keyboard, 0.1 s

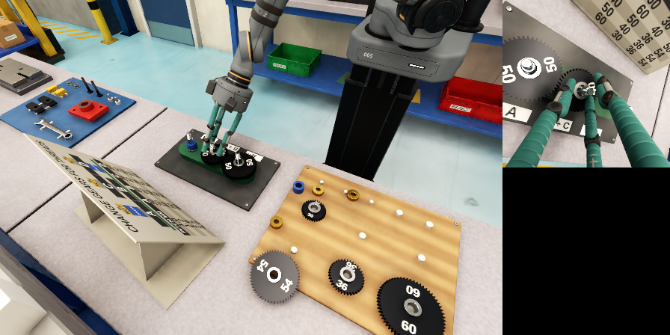R -142 533 552, -43 82 -37, -62 -57 -54, 37. Base. Camera 1436, -4 75 66, 100 5 0

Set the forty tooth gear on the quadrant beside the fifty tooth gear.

> f2 x7
